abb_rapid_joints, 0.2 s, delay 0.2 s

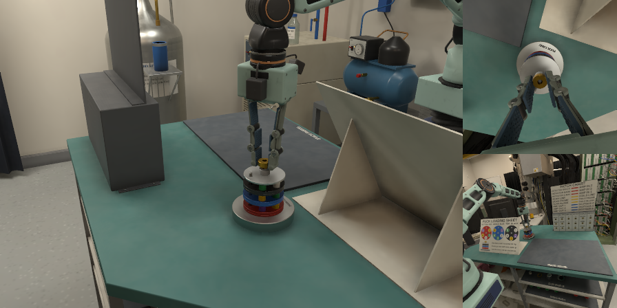R joints -18 63 -33 49 30 75 142, 697 58 136, -1 -1 -100, -52 85 0, 24. Torso joints 446. Base. Camera 1080 687 470, -40 -82 -41, -90 44 0
MoveAbsJ [-18.0,62.8,-32.8,48.9,29.6,75.0,141.6], vmax, fine, tool0;
g_MoveTo 24.0;
Set_torso [446.4];
Set_base [0.0,0.0,0.0];

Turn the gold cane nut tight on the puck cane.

MoveAbsJ [-18.2,62.6,-32.9,49.1,29.5,74.7,141.7], vmax, fine, tool0;
g_MoveTo 36.2;
